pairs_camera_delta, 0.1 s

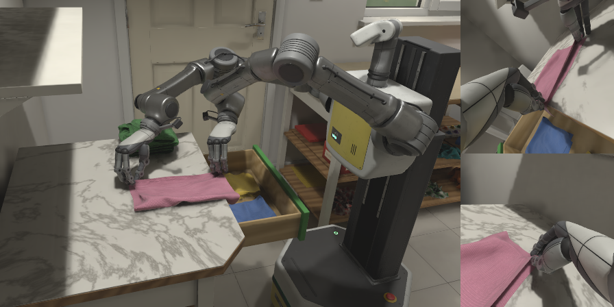R -275 75 1144, -2 99 13, -76 7 -65, 0, tips 18 45 132, 25 58 134, 6 63 136, -11 57 131. L -39 47 1219, 2 100 9, 27 -10 96, 0, tips 18 -47 135, 25 -57 136, 6 -54 135, -11 -53 131. Base. Camera 1457, 5 -87 -49

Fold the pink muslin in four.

R: position x=-2 y=+0 z=+2 rotation rx=+2.0 ry=+0.1 rz=+0.8 thumb thumb_x=+0 thumb_y=+2 thumb_z=-1 index index_x=-1 index_y=+0 index_z=-1 middle middle_x=+0 middle_y=-2 middle_z=-1 ring ring_x=+0 ring_y=+4 ring_z=+0 | L: position x=+0 y=+0 z=+3 rotation rx=+1.8 ry=-0.2 rz=+0.4 thumb thumb_x=-1 thumb_y=+3 thumb_z=+0 index index_x=+0 index_y=+0 index_z=-1 middle middle_x=+0 middle_y=-4 middle_z=+0 ring ring_x=+0 ring_y=-5 ring_z=+0 | base forward=+0 left=+0 turn_left=+0.0
